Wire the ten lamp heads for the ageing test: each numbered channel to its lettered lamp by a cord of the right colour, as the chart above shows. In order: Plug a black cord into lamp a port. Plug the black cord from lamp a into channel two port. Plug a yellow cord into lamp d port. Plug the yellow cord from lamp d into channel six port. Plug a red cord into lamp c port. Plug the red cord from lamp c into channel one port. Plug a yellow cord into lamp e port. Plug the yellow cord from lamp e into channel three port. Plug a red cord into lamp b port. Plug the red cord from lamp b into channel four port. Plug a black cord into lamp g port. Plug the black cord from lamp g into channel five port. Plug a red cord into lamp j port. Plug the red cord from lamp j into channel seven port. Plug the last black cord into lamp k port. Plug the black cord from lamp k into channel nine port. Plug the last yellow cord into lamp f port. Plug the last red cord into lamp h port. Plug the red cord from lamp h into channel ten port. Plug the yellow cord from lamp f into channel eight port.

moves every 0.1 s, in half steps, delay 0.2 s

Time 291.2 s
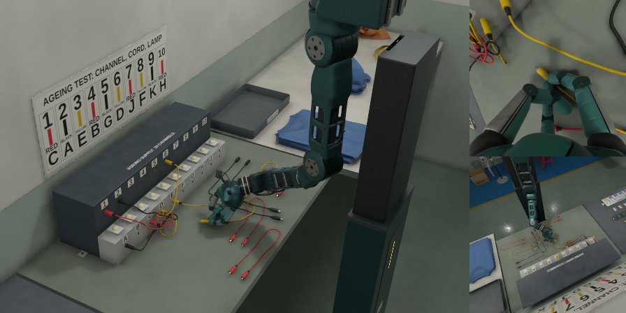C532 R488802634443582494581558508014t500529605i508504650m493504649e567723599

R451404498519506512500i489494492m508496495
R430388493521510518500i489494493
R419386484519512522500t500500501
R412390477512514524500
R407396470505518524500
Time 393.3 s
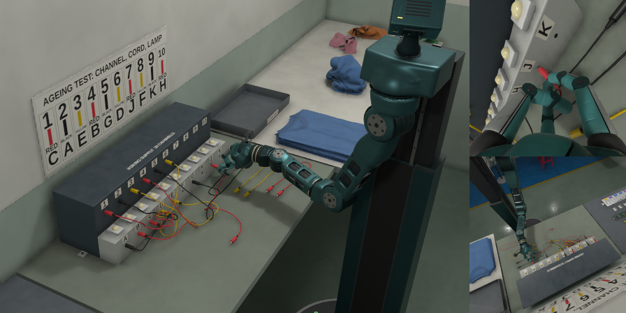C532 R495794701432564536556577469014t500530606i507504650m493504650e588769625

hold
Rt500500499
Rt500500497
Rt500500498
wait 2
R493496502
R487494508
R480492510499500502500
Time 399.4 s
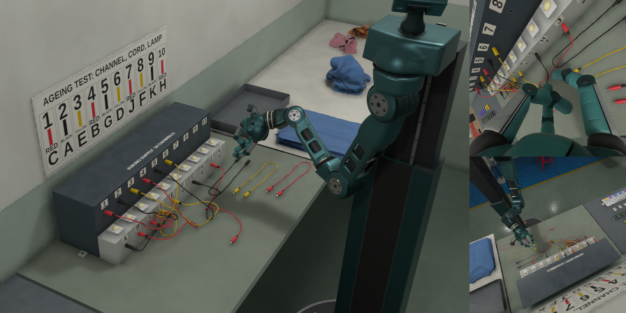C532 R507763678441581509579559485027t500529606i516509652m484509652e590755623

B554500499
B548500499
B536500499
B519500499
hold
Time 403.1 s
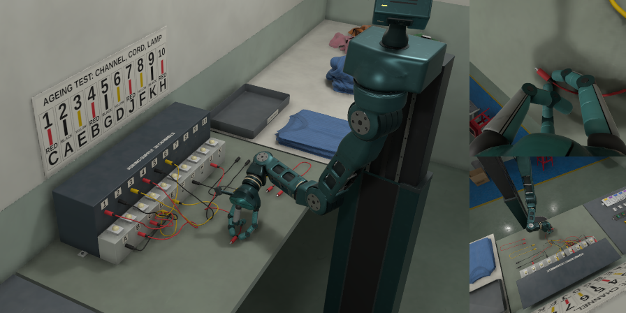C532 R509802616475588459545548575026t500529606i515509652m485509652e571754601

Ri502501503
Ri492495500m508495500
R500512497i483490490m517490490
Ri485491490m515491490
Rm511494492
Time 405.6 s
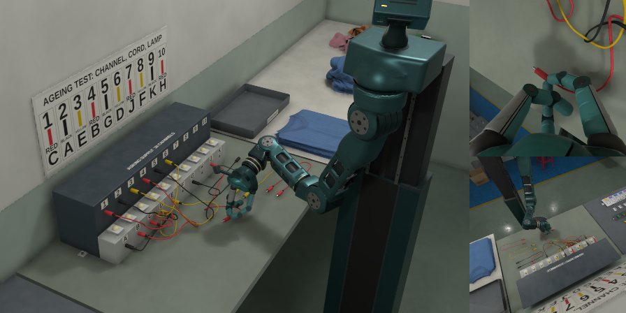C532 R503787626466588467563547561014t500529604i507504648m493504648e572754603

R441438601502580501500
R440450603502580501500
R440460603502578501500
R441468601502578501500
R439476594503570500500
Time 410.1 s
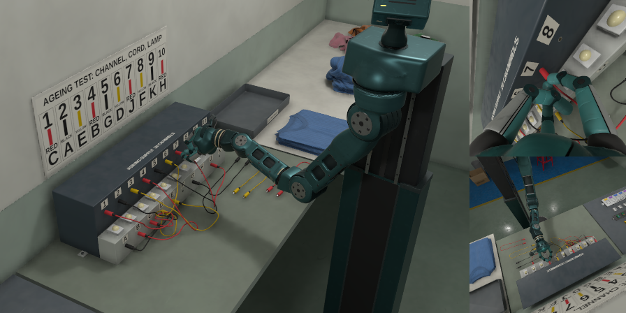C532 R464768681433565536556576469015t500529605i507504648m492505648e560748608

hold
hold
hold
hold
hold
hold
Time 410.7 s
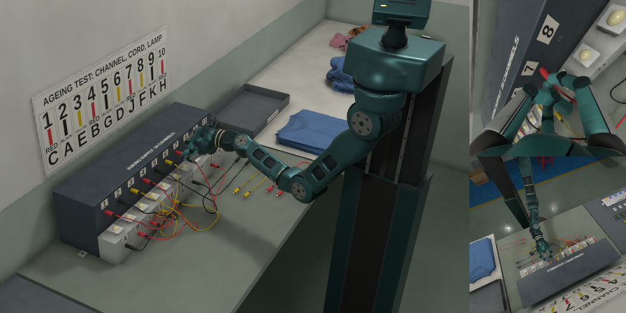C532 R465768681433564536556576469014t500529605i507504648m492504648e560748608

hold
Ri508505499m492505499
Rt500500499
hold
Ri509505503m492505503
Rt500500501i504502504m497502504
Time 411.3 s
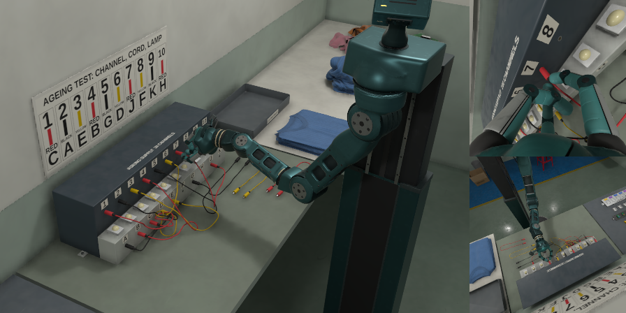C532 R465768681433564536556576469023t500529604i512507647m487508647e560748608

Ri500500503m500500503
Rt500500502i498499503m502499503
R500500500t500500502
hold
hold
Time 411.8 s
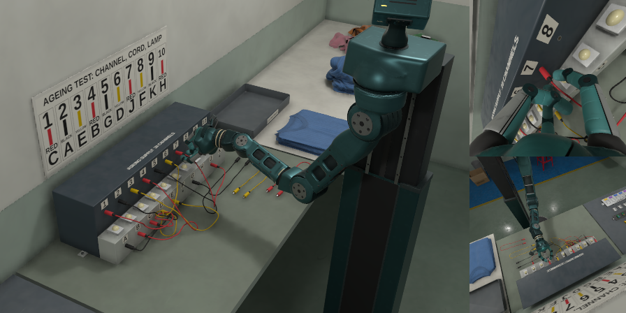C532 R465768681433565536556576469029t500529605i516509652m483510652e560748608

R503482500
R504462498
R505438496
R506424495
R505430496
R503448500
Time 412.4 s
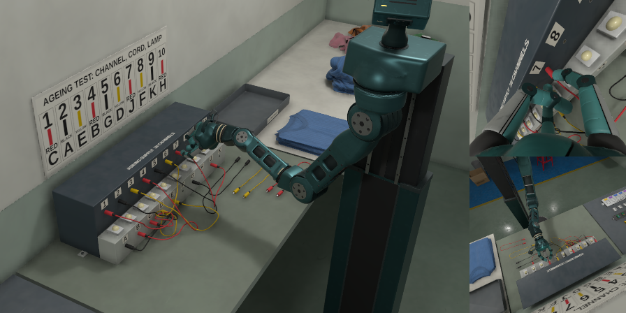C532 R466761680433565536557576469028t500529607i516509652m484509653e560748608

R502474501
R500490500
hold
hold
R500500500
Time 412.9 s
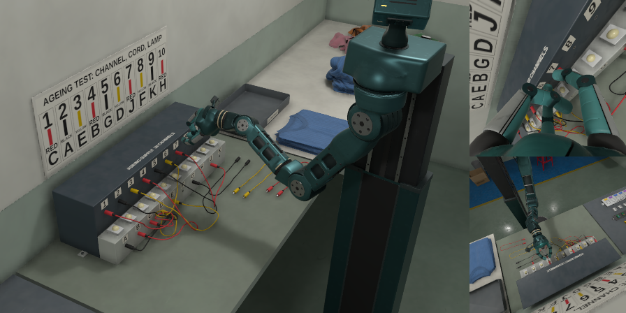C532 R466750680433565536557576469028t500530607i516509652m484509653e559747609

B501500495
B502500485
B504500473
R502500501 B506500462
B507500453
B508500444
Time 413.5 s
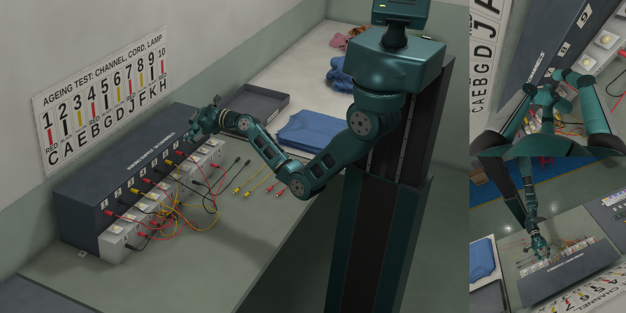C532 R469750684434565539555576467028t500530607i516509652m484509653e559747610

B510499436
R500500503 B511499429
B512499423
B512499419
B513499416
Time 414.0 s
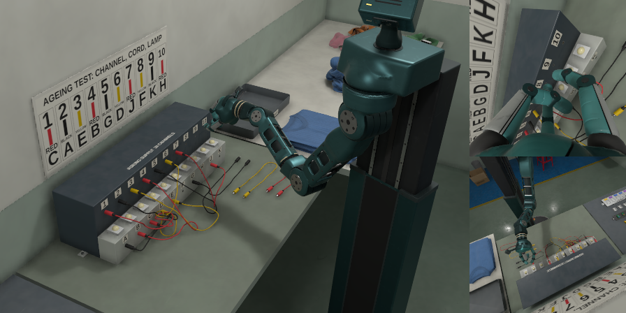C532 R488750706443565551547576456028t500529607i516509652m484509653e561747615

B512499416
B513499416
B512499417
B512499420
B511499425
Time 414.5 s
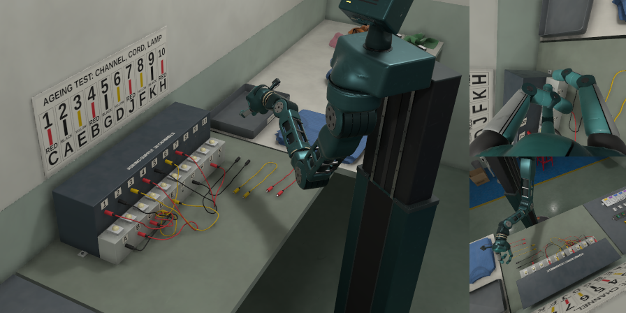C532 R525750732463565567531576443028t500529607i516509652m484509653e565747623

B511499432
B509499439
B508499448
B506499457
B505500467
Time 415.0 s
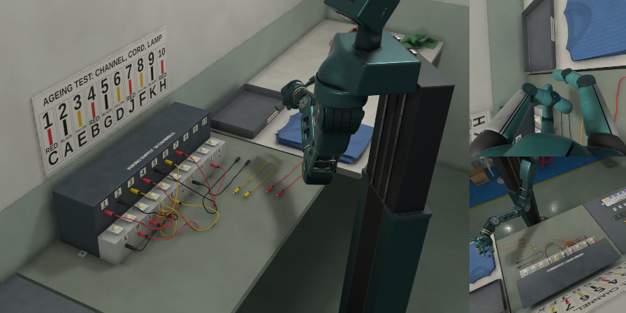C532 R556750742479565573517576438028t500530607i516509652m484509653e569747626

R498500499 B503500478
B502500489
R497498498
R498498499
hold
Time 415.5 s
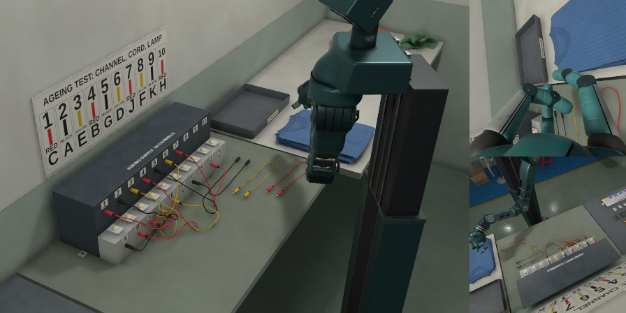C532 R570750745487565575510576436028t500529607i516509652m484509653e571747628

hold
hold
R483512492506498502500
R465528483510496503500
R436550472517496508500
R412564464520500510500
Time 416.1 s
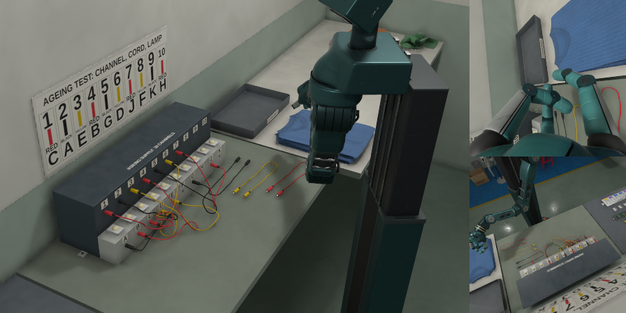C532 R568751744486563577510578438028t500529607i516509652m484509652e570749625

R398580456515506514500
R397578457508510513500
R424554471503510510500
R459528484499506504500
R480516493496504502500
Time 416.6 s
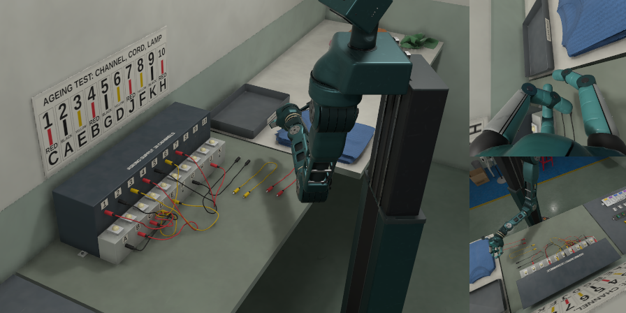C532 R547766736483552583502585447028t500529607i516509652m484509652e563755612

R483514492494504501500e492500497
R480512493494504501500
R479514492496502499500
R479508494496502499500
R482514494497504500500
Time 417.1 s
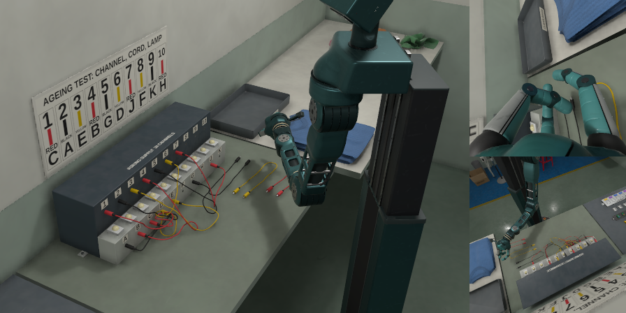C532 R540773733485554583497584445028t500530607i516509652m484509653e560755610

R483514492497504500500
R480512493497504500500
R480514493496502502500
R476516492494504501500
R451534485483508500500
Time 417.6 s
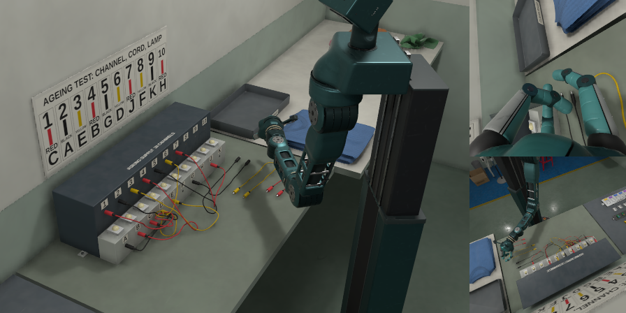C532 R535775731488556582496582443028t500529607i516509652m484509653e558755610

R422552477470512497500
R408562473459514491500
R409562474452512487500
R426548479454506488500
R450532487464502491500
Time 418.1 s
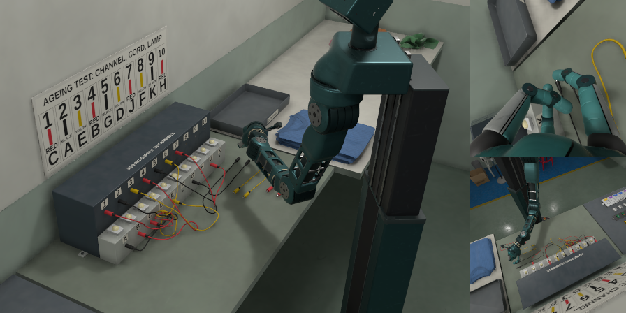C532 R521786726495571571492570429028t500529607i516509652m484509653e551753613

R475516494478502493500
R490506497
hold
hold
hold
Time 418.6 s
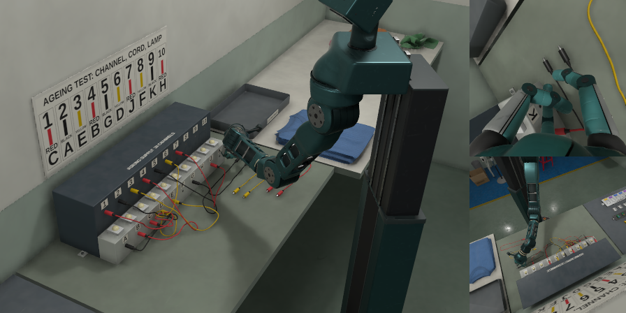C532 R510794722504587550494550414028t500530607i516509652m484509653e541746623

hold
hold
R500502503497500500500
R501510508494498501500
R502520517490496500500
R503530522487496500500
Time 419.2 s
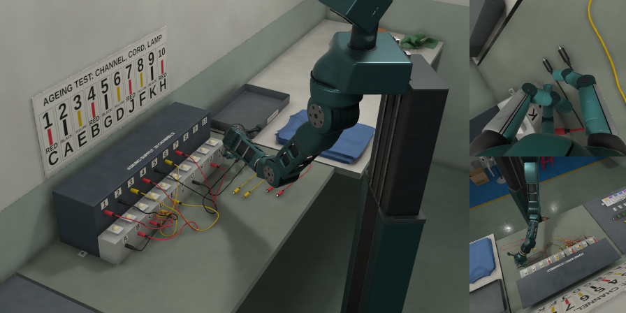C532 R510794723504587549494549413028t500530606i516509652m484509653e541746623

R504534525486498502500
R502532517
R501526508497498500500
R499516502
R501510498
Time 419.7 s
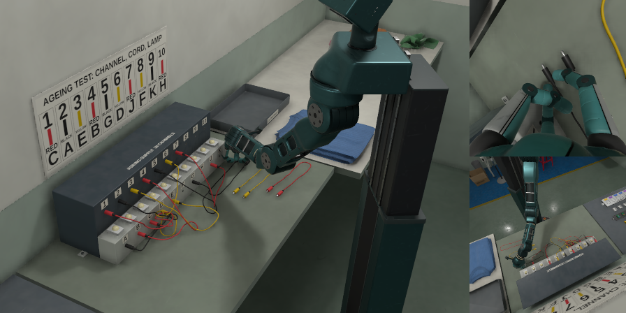C532 R510802727502591541495541409027t500529607i516509652m484509652e539740631

Ri501500501
Ri501501502m499500502
Ri492495500m508495500
Ri485491492m515491492
hold
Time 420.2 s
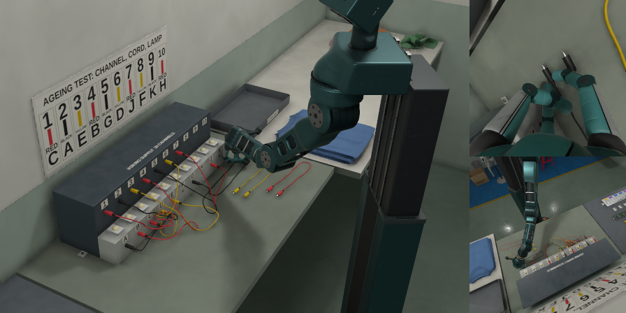C532 R510802728502591541496541409026t500529607i515509652m485509652e539739632

Ri491495494m508496494
Ri492496496m507497496
Rm507497497
Rt500500499i493496497m507497497
hold
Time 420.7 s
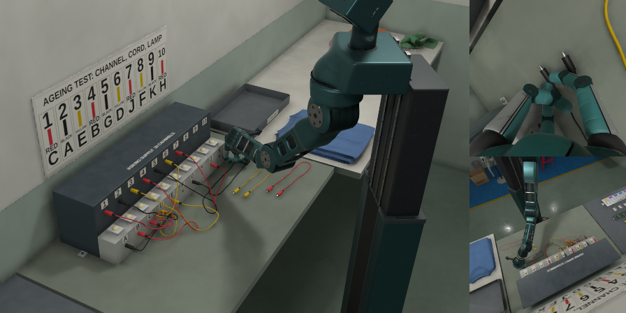C532 R510803727502591541496541409019t500529606i510506651m489506651e539739632

hold
hold
R501502498
R501500498
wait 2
Rt500500501i490494496m510494496
Ri484491489m516491489
